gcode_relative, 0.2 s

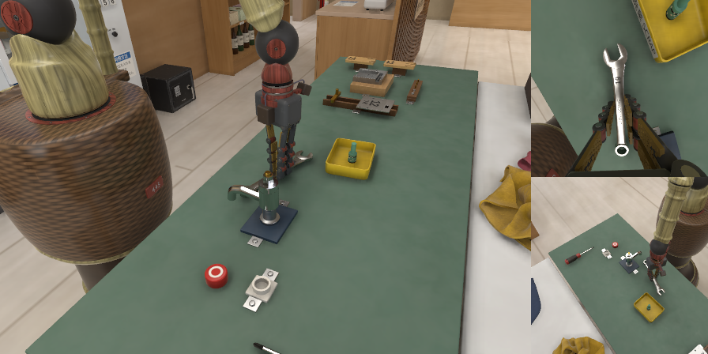R 468 126 847, 0 0 -100, 91 -41 0, 19. Camera 695 -522 1302, -31 76 -58, 94 35 -4

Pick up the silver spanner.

G91 G1 X-0.1 Y0.2 Z23.7 A0.0 B0.0 C0.0 S7.7
